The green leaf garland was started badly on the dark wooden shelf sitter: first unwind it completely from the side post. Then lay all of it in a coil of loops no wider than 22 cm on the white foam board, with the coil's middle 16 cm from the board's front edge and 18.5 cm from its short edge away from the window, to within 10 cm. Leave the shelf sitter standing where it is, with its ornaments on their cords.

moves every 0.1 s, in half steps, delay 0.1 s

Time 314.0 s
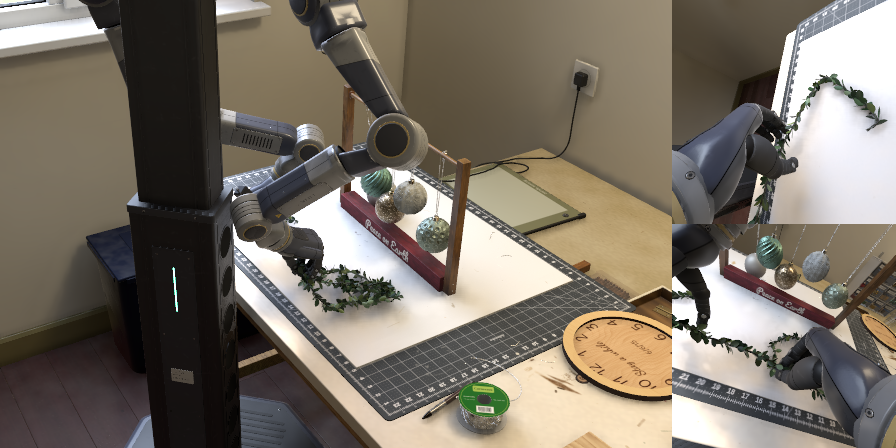C531 R489741611495596527588491547000t514540625i517549625m504546624r488547622l473549609e531655580 L468743650503599484595493471041t515481625i521425625m504425625r488425622l472425609e418675638

Lt500495500i500505500m500505500r500505500l500506500
Lt500495500i500505500m500505500r500505500l500506500
Lt500494500i500505500m500505500r500505500l501505500
Lt500494500i500505500m500505500r500505500l501505500
Lt500494500i500505500m500505500r500505500l500505500
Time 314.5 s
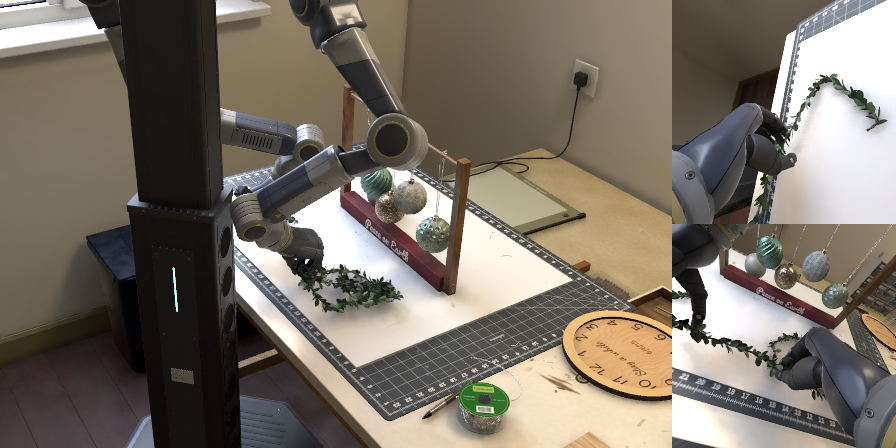C531 R489741611495596527588491547000t514540625i517549625m504546624r488547622l473549609e531655580 L468743650503599484595493471026t515474625i521433625m504433625r488433622l472434609e418675638

Lt500495500i500505500m500505500r500505500l500504500
Lt500494500i500505500m500505500r500505500l500504500
Lt500494500i500505500m500505500r500505500l500504500
Lt500494500i500506500m500505500r500505500l500504500
Lt500494500i500506500m500505500r500505500l500504500
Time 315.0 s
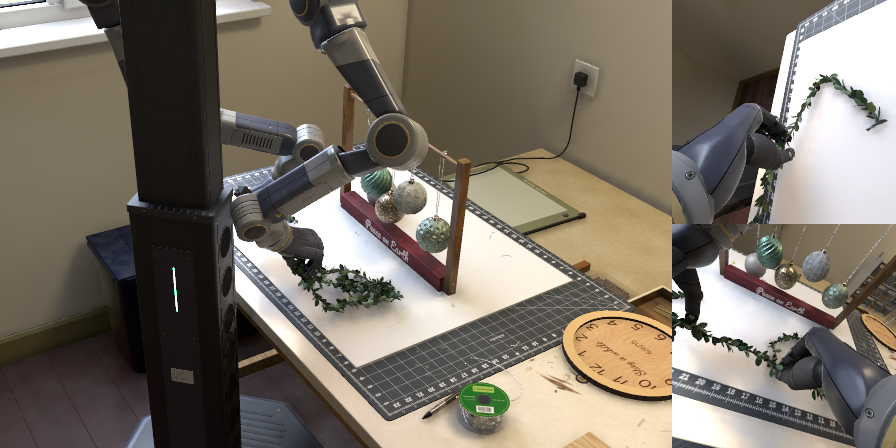C531 R489741611495596527588491547000t514540625i517549625m504546624r488547622l473549609e531655580 L468743650503599484595493471008t515464625i521441626m504441625r488441622l472441609e418675638

Lt500494500i500506500m500505500r500506500l500504500
Lt500492500i500506500m500505500r500506500l500504500
Lt500493499i500507499m500505500r500506500l500505500
Lt500493499i500508498m500505500r500506500l500505500
Lt501496498i500505498m500506499l500504500
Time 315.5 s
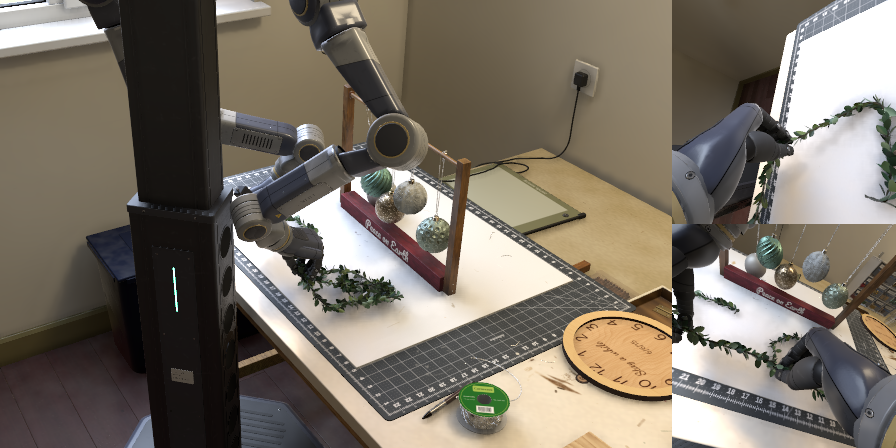C531 R489741611495596527588491547000t514540625i517549625m504546624r488547622l473549609e531655580 L468743650503599484595493471000t515460626i521446627m504449626r488450622l472448609e418675638

Lt501484496i499509497m500501499
Lt502476492i498513495m500502497
Lt503470489i498515494m500503497
hold
hold
